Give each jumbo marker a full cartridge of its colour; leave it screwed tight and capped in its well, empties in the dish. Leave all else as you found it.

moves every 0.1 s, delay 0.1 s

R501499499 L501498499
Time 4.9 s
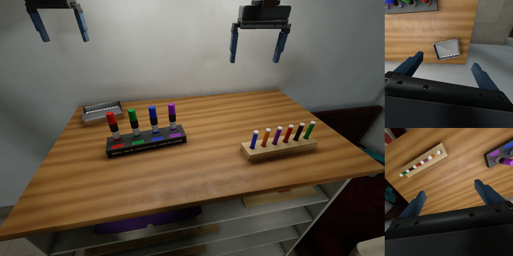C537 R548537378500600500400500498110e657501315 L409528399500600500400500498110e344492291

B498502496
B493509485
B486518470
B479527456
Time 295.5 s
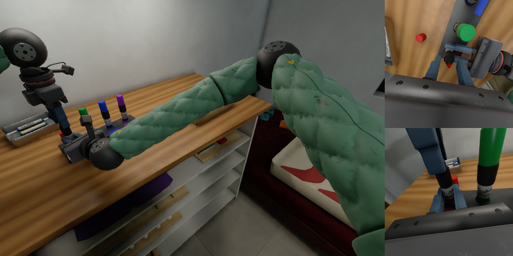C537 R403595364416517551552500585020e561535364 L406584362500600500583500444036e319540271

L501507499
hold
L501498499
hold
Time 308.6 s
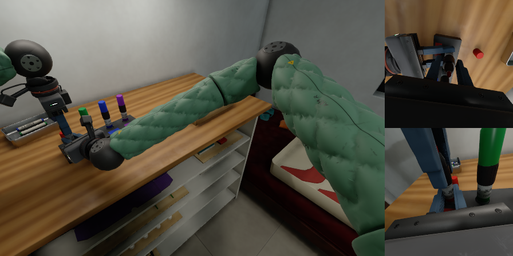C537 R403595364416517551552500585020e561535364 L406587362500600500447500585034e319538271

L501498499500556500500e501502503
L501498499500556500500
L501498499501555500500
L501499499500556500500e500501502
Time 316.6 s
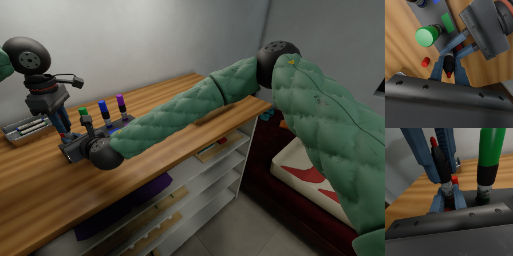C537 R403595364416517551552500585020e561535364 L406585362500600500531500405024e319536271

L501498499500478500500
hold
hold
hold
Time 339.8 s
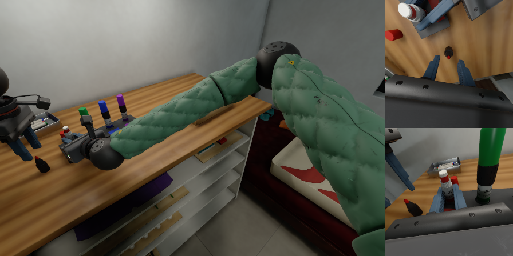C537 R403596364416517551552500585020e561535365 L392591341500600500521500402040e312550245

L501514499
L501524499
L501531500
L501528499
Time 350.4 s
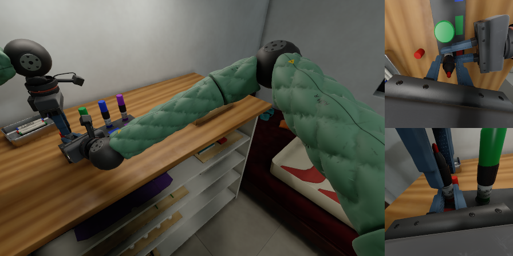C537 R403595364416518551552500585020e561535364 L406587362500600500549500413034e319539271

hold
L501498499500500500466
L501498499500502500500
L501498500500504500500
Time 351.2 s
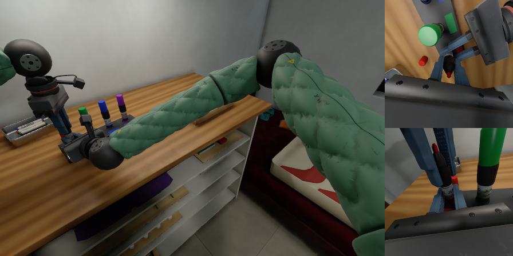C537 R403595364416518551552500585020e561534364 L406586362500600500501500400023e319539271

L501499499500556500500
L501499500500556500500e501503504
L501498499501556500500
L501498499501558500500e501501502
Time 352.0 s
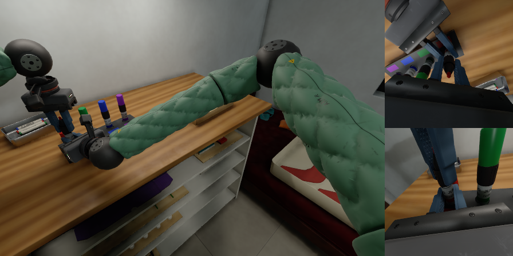C537 R403595364416518551552500585020e561534364 L406586362500600500400500507023e319541272

L501498499501557500500
L501498499500558499500
L501498499500557499500e501500502
L502498500500558500500
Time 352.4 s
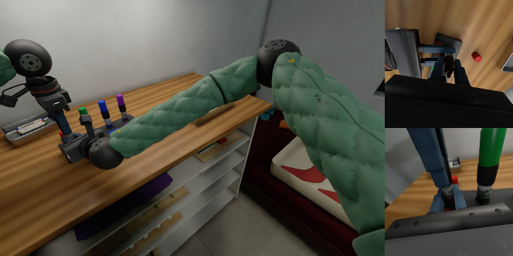C537 R403595364416518551552500585020e561534364 L406587362500600500438500578023e319542272

L502498499500558500500
L502499499500557500500
L501498499500556499500e500503501
L501498499500558499500
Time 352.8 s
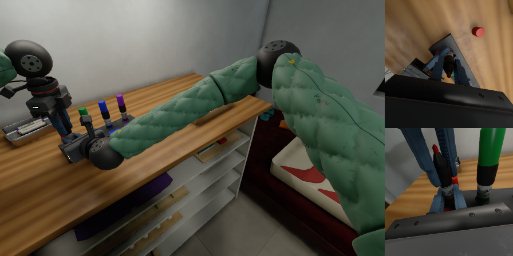C537 R403595364416518551552500585020e561535364 L406587362500600500517500599023e319542272

L501498499500557500500
L502499499500558500500e501501503
L501498500500557500500
L501498499500556500500
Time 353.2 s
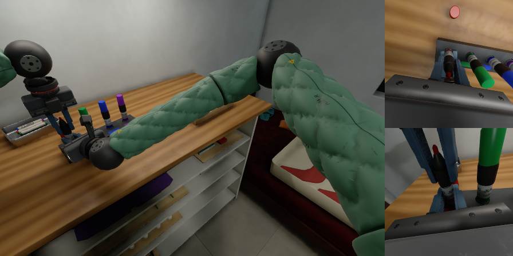C537 R403595364416518551552500585020e561535364 L406587362500600500584500554023e319543272

L501498499500558500500e501502503
L501498499500557500500
L501498499500557500500
L501499499500556500500e502502504
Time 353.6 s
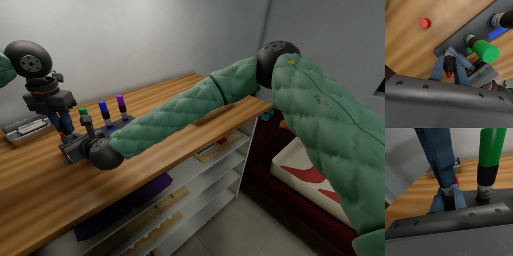C537 R403596364416518551552500585020e561535364 L406587362500600500599500483023e319543272

L501498499500542500500
L501498499500520500500
L501498499
hold
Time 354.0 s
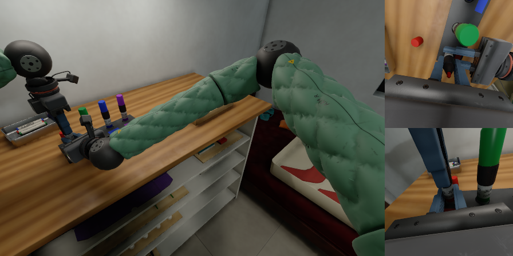C537 R403595364416518551552500585020e561535364 L406587362500600500579500439023e319544272

L501498499500499500511
L501498499500498500500
L501498499500497500500
L501498499500483500500
L501498499500461500500
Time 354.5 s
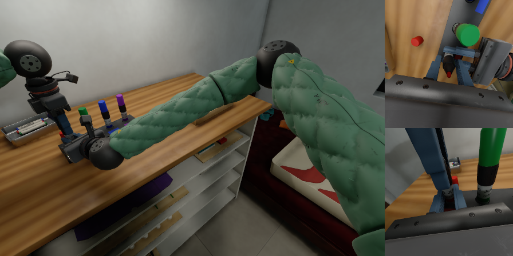C537 R403595364416518551552500585020e561535364 L406587362500600500582500443034e319544272

L501498499500448501500e501498503
L501498499500444501500
L501498499500442500500
L501499499500442500500e501500502
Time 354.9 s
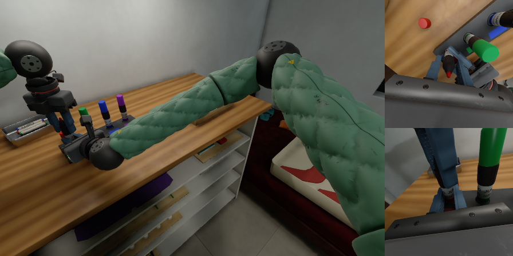C537 R403596364416518551552500585020e561535364 L406587362500600500600500503034e319543272

L501499500500443500500
L501498500500443500500
L501498499500442500500e501498502
L501498498500443500500
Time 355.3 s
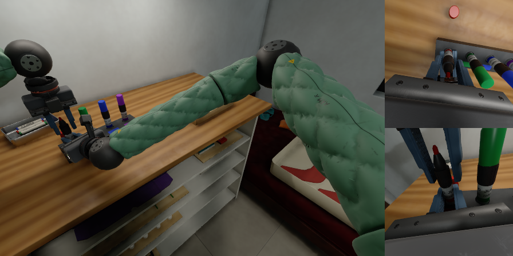C537 R403595364416518551552500585020e561534364 L406587362500600500565500576034e319543272

L501498499500444500500
L501499499500443500500e501498502
L501498499500443500500
L501497499500444500500
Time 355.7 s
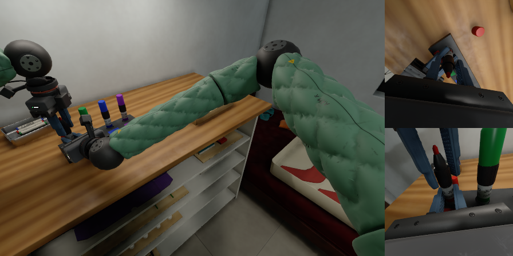C537 R403595364416518551552500585020e561534364 L406587362500600500486500599034e319542272

L501498499500443500500
L501499499500443500500e501497502
L501499499500443500500
L501497499500444500500
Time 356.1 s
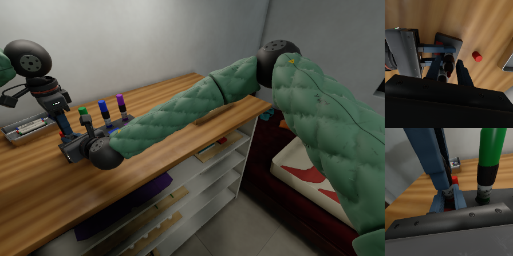C537 R403595364416518551552500585020e561535364 L406587362500600500412500548034e319541272

L501498499500443500500
L501498499500442500500e502499504
L501499499500442500500
L501498499500443500500
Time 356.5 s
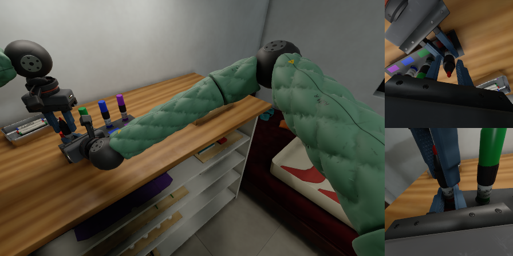C537 R403595364416518551552500585020e561535364 L406587362500600500403500478034e319541272

L501499499500443500500e501498502
L501498499500442500500
L501498499500443500500
L501498499500443500500e501498502
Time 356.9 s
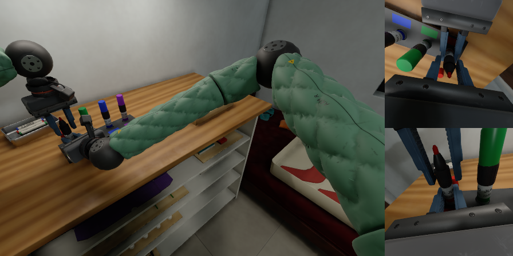C537 R403595364416518551552500585020e561535364 L406587362500600500452500412034e319540272

L501498499500444500500
L501498499500443500500
L501498499501458500500
L501498499501479500500
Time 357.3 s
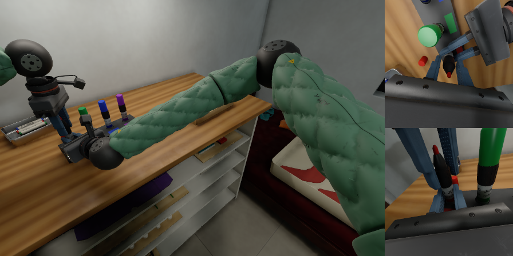C537 R403595364416518551552500585020e561534364 L406587362500600499540499408034e319539271

L501498499500495500500
hold
L501499499500500500466
L501499499500502500500
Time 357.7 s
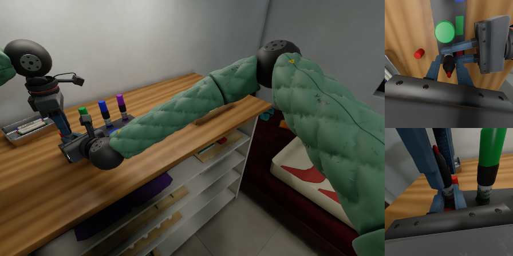C537 R403595364416518551552500585020e561534364 L406587362500600500549500413034e319540272

L501498499500504501500
L501498499500518501500e501497503
L501498499500538500500
L500498499500552500500
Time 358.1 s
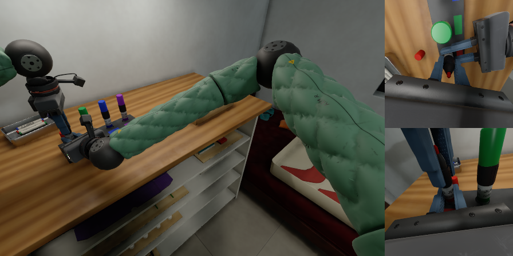C537 R403595364416517551552500585020e561535364 L406587362500600500532500405023e319539272

L500498499500557500500
L501498499500558500500e501501503
L501498500500557500500
L501498500501557500500
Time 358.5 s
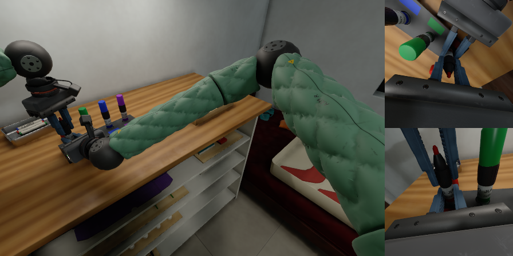C537 R403595364416518551552500585020e561535364 L406587362500600500452500412023e319540272

L501498499501556500500e501501502
L501498499501557500500
L501498500500557500500
L501498500500557500500
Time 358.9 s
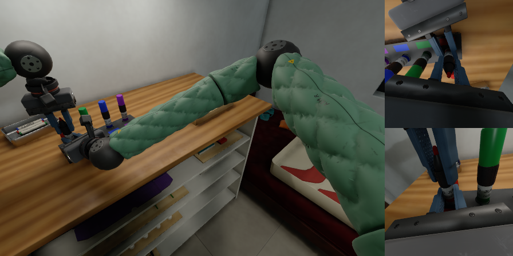C537 R403595364416518551552500585020e561534364 L406587362500600500403500476023e319541272

L501498500500557500500e500502502
L501498499501557499500
L501498499501557499500
L501498499500557500500e501501503
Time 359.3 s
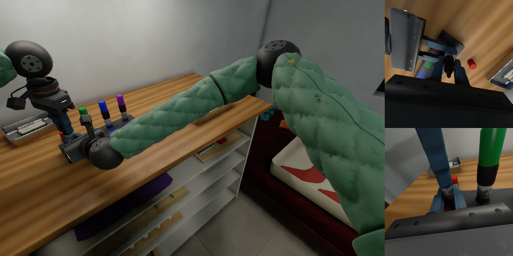C537 R403595364416518551552500585020e561534364 L406587362500600500412500547023e319541272

L502498500500558500500
L502498500500558500500
L501498499500558499500e500503501
L501498499500557499500
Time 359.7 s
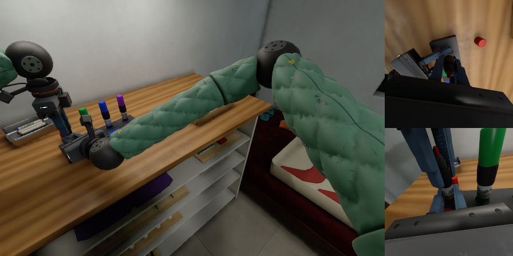C537 R403596364416518551552500585020e561535364 L406587362500600500476500597023e319542272

L501498499500556500500
L502498499500557500500e500502502
L502498499500556500500
L501497499500557500500
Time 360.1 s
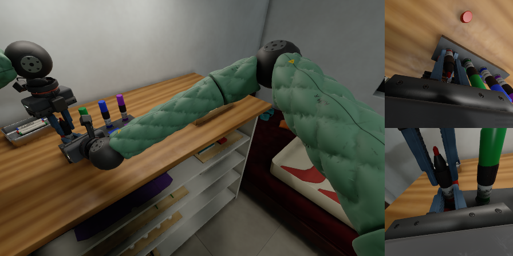C537 R403595364416518551552500585020e561534364 L406587362500600500564500577023e319543272

L501498499500557500500e501501503
L501498499500558500500
L501498499500557500500
L501498499499556500500e501503504
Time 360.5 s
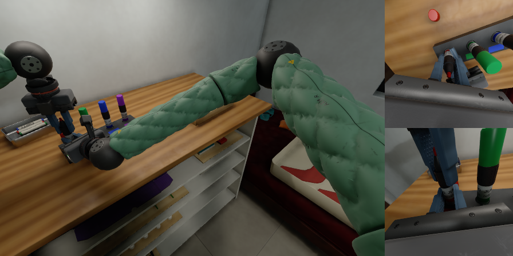C537 R403596364416517551552500585020e561535364 L406588362500600500600500504023e319544272

L501498499500557500500
L501498499500543500500
L501498499500520500500
hold
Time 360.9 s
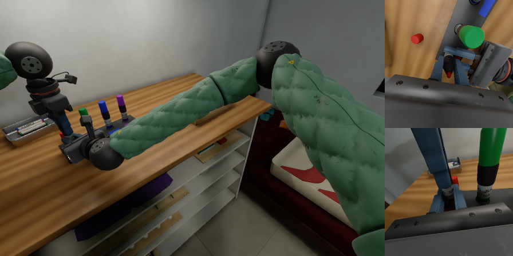C537 R403596364416518551552500585020e561535364 L406588362500600500580500440023e319545272

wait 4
L501497499
hold
hold
L501497499500498500511
L501497499500492500500
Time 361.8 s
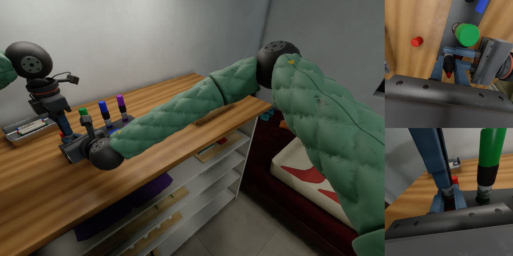C537 R403596364416518551552500585020e561535364 L406588362500600500579500439023e319545272

L501498499500474500500e502497503
L501498499500455500500
L501498499500446500500
L501498499500443500500e501498502
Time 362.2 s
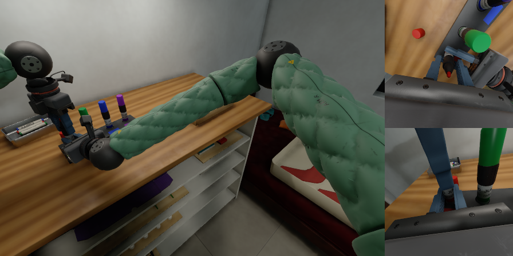C537 R403596364416518551552500585020e561535364 L406587362500600500598500481034e319544272

L501498499500444500500
L501498499500444500500
L501499499499443500500
L501498499499443500500e502498504
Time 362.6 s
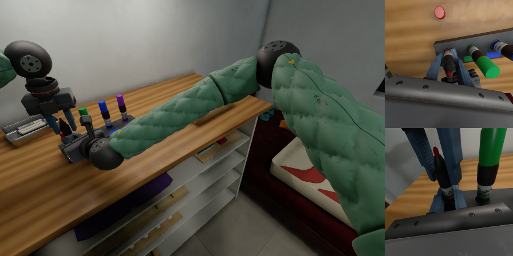C537 R403596364416518551552500585020e561535364 L406587362500600500586499550034e319543272

L501498499500444500500
L501498499500443501500
L501499499500443500500e501499502
L501498499500444500500
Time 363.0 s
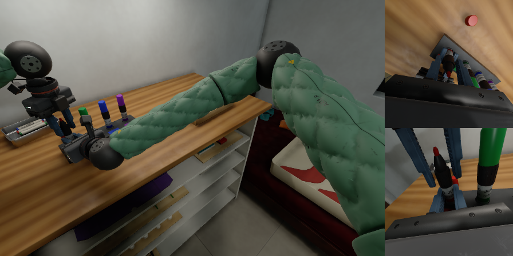C537 R403596364416518551552500585020e561535364 L406587362500600500510500600034e319542272

L501497499500444500500
L501498499500446500500e501498502
L501499499500467500500
L501498499500487500500
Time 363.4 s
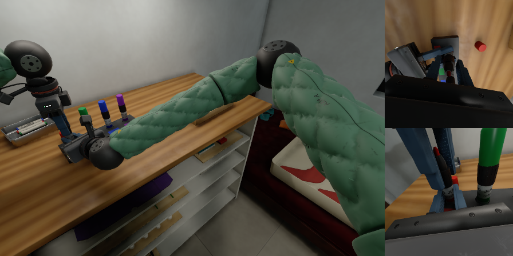C537 R403595364416518551552500585020e561535364 L406587362500600500444500583034e319542272

hold
hold
L501499499500503500466
L501498499500508501500
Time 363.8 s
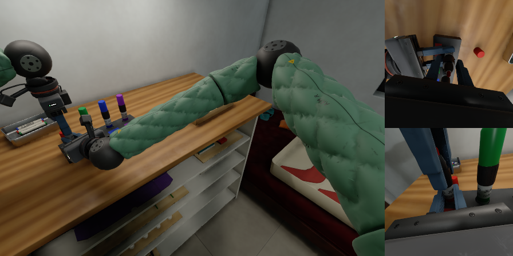C537 R403595364416518551552500585020e561534364 L406587362500600500434500575034e319541272

L501498499500525501500
L501498499500544500500
L501499499500554500500
L500498499500555500500e500500501
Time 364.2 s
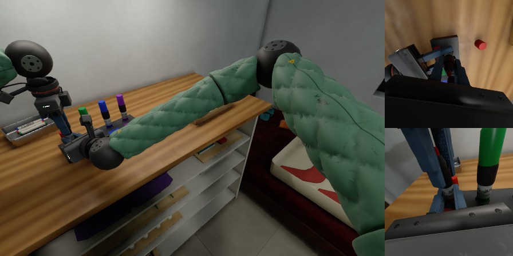C537 R403595364416518551552500585020e561534364 L406587362500600500474500597024e319542272

L501498499500556500500
L501498499500556500500
L501499499500555500500
L501499499500554500500e501501503
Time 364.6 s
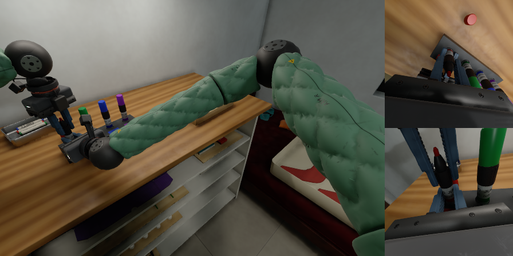C537 R403595364416518551552500585020e561534364 L406587362500600500544500590024e319542272

L501498499500547500500
L501498499500539500500
L501499499500535500500
L501498499501533500500
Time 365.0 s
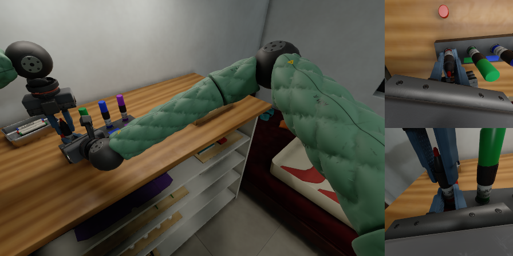C537 R403596364417518552553500585021e560535364 L406587362500600500590500544024e319543272

L501498499501521500500
hold
L501498500500502500500
hold
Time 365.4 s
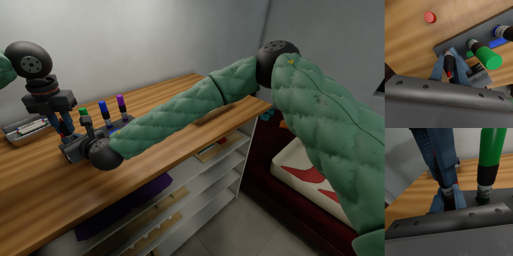C537 R403596364416518552552500585021e561535364 L406587362500600500599500514023e319544272

L501498499500500500517
hold
hold
hold
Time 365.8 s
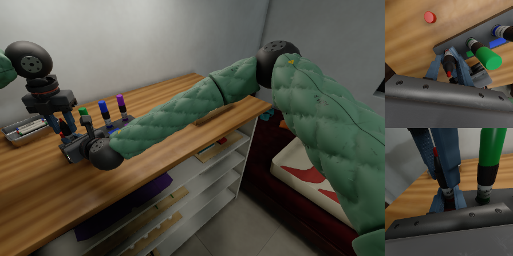C537 R403596364416518551552500585021e561535364 L406587362500600500599500514040e319544272

L501497499
L501491499
L501481499e502493503
L501466499e503488504
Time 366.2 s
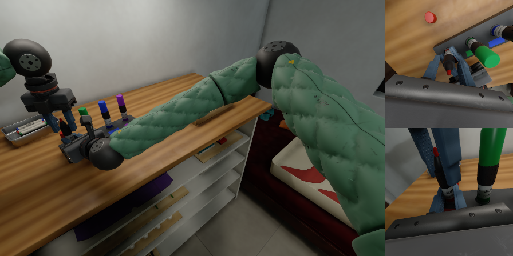C537 R403596364416518551552500585021e561535364 L406584362500600500599500514040e319543272

L500455501500499500500
L493457507500492500500
L483469514500484500500
L475497521500477500500
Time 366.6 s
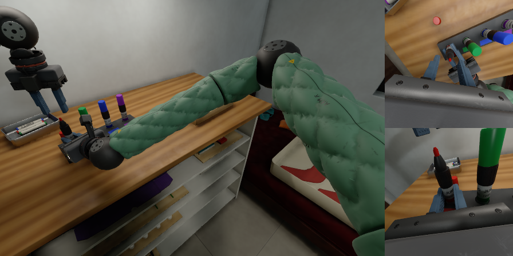C537 R403595364416518551552500585021e561534364 L403569364500600500598500521040e320538273

L471525525500472500500
L473542523500473500500e499510500
L478544519500478501500
L485542512500485501500
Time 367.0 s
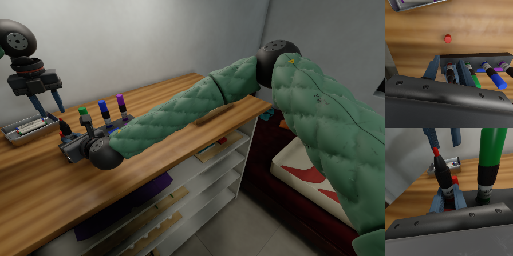C537 R403595364416518551552500585021e561534364 L391582375500600500581500558040e319541273

L490542508501490500500
L495530504501495500500
L499519501
L501509499
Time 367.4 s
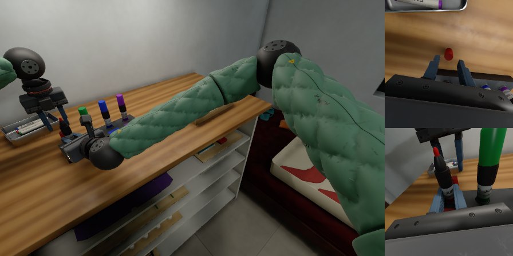C537 R403595364416518551552500585021e561534364 L388596378500600500575500566040e319546272

hold
L501498499
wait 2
L501502499
L501507499
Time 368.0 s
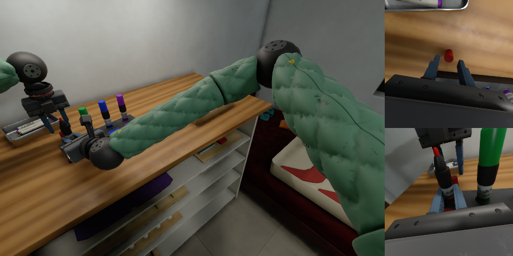C537 R403595364416518551552500585021e561534364 L388597377500600500575500566040e319546272

L501515499500499500500
L502519499
L502518499
L501511500e502499505
